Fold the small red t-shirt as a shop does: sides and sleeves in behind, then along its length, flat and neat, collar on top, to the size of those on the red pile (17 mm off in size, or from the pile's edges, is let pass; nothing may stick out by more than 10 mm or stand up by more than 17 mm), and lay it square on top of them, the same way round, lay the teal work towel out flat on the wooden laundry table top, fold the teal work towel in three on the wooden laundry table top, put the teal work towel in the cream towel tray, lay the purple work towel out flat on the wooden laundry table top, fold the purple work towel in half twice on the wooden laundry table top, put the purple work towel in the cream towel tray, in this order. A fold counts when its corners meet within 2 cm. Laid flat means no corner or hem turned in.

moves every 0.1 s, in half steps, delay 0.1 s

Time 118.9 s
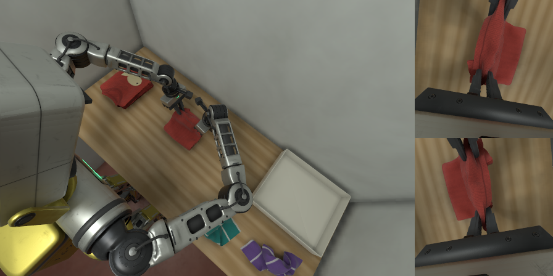C569 R503701337476596517563502577011e529650257 L480701355522596482437500423012e400628369

R484464478504500500500 L483464480
R483462477 L482462479502500501500
R481460476502502501500 L483460477
R479460475 L480458478501500503500e487466500
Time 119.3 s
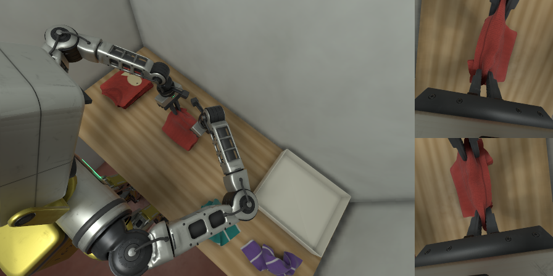C569 R499693332476595520564500577011e532647253 L477693351522596483437501423012e396623369

R479458475502500501500 L479458475
R481458476 L481458476501500503500
R481460476501500503500 L483458477503500504500
R483460480502500505500 L483460480
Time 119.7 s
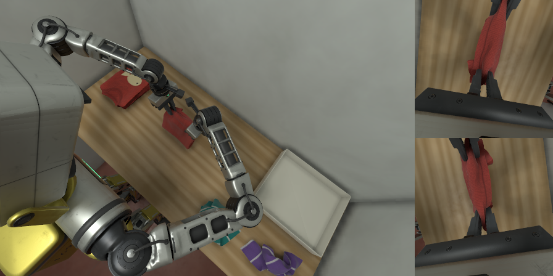C569 R495684327476595521564499577011e534644249 L472684346520597484437500423012e392616369

R487458486 L488460485501502503500
R491460491501500503500 L491460491503502504500
R495462493503500504500 L494462495503500504500
R496464495 L497464494
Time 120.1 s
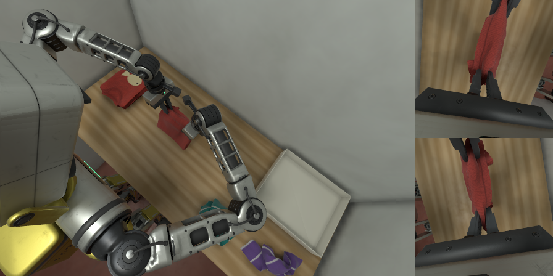C569 R493676324474594522564500577011e535641248 L470676343518597485436500423012e391611369

R499468497502500501500 L497468496503500504500
R498472499502500501500 L498472499
R501476498501500503500 L500478500
R500486500501500503500 L500486500
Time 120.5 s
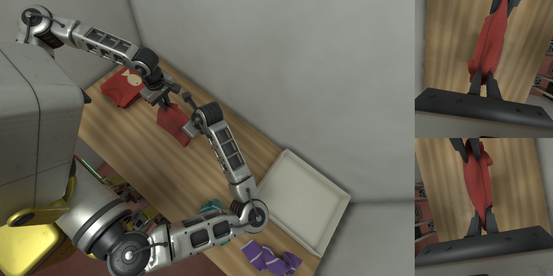C569 R492668323472593524564499577011e535638247 L469668342516598487436500423012e391607368

hold
hold
R500500500
hold
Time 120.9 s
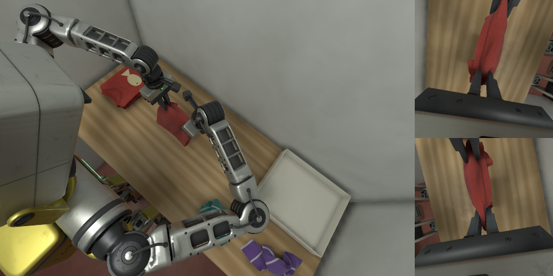C569 R492667323471593524564500577011e536638247 L469667342516598487436500423012e391607367

hold
hold
hold
hold
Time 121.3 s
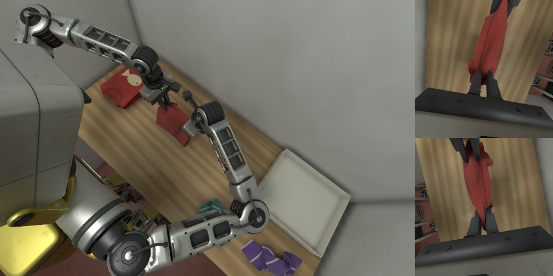C569 R492667323471593524564500577011e536638247 L469667342516598487436500423012e391607367

hold
hold
hold
hold
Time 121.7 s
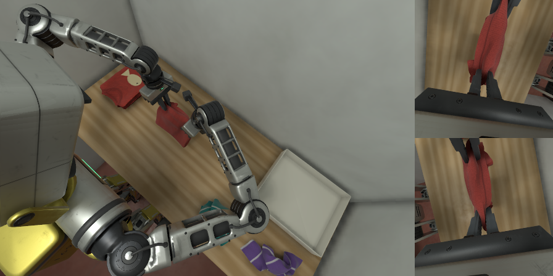C569 R492667323471593524564500577011e536638247 L469667342516598487436500423012e391607367

hold
hold
hold
hold
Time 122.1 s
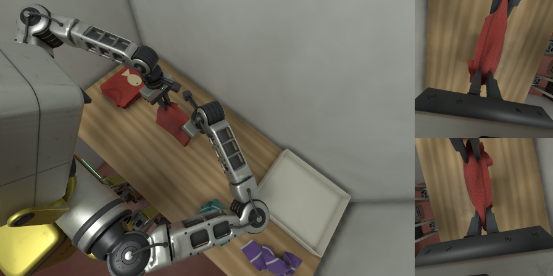C569 R492667323471593524564500577011e536638247 L469667342516598487436500423012e391607367

hold
hold
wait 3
R500498500e500502500 L500498500e502496496
Re501506503 Le501502494
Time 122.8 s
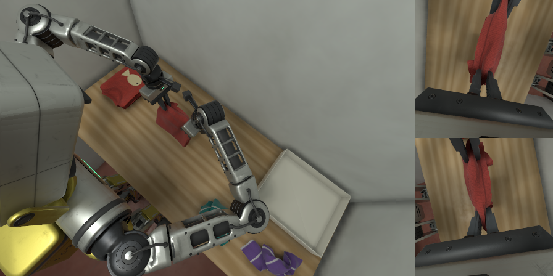C569 R492667323471593524564500577011e536638247 L469667342516598487436500423012e391607367

Re500512504 L500498500502500501500e500512496
Re499516506 L500500500e500518496
Re499516506 Le498518495
Re500516504 Le498518495
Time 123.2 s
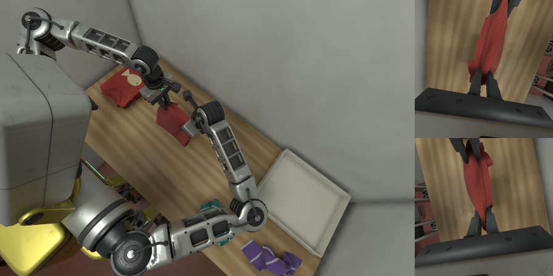C569 R492667323471593524564500577011e536640248 L469667342516598487436500423012e391609367

R500500500e500512504 L500500500e499514497
Re499508502 Le498510499
hold
hold
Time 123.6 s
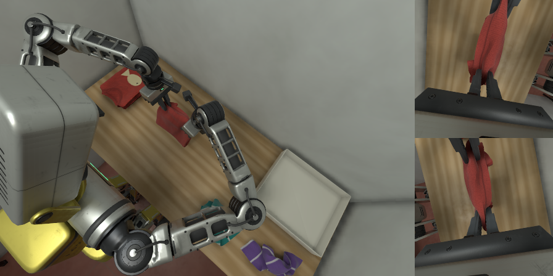C569 R492667323471593524564500577011e535643249 L469667342516598487436500423012e390612366

hold
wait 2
B500500503
B500500507
B500500509
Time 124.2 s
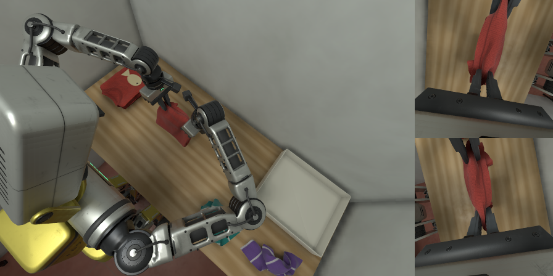C569 R492667324471593524564500577011e535643249 L469667342516598487437500423012e390612366

hold
hold
hold
hold
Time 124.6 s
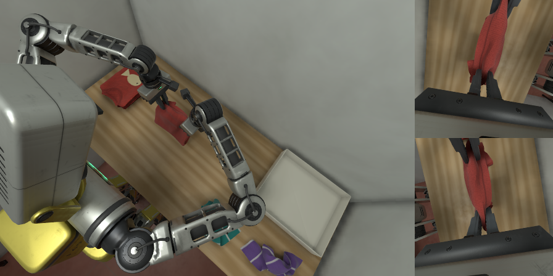C569 R490667325471593524563500578011e535643251 L468667343516598487438500422012e388612365

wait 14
B498500499
B490500494
B475500487
B460501479
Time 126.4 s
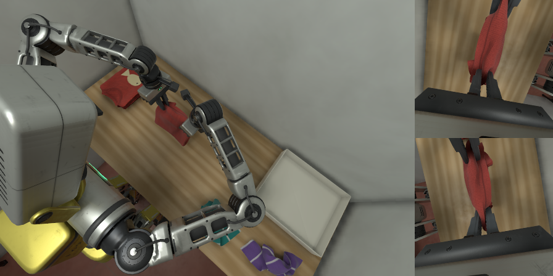C569 R490668324471593524563500578011e534643249 L468668342516598487437500422012e388612364

B449501474
R499498497 L499498497 B444501470
B443502470
R501500498500500500506 B447502472
